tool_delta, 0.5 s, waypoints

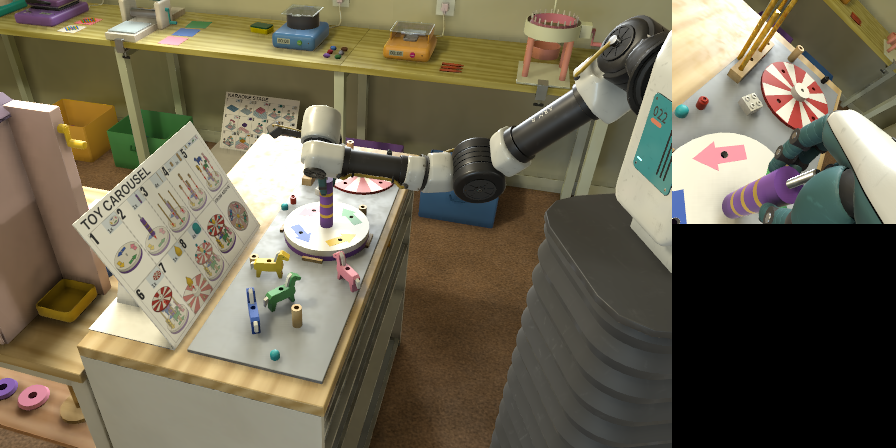R -21 703 1141, -1 100 0, 22 0 98, 26, tips 16 24 124, 24 65 126, 6 65 125, -10 42 58, -22 41 53. Base. Camera 1652, 0 58 81, 100 0 0

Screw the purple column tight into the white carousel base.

R499499500500500500512t499497500i500510499m500508500r500499505l500499504 B500500500
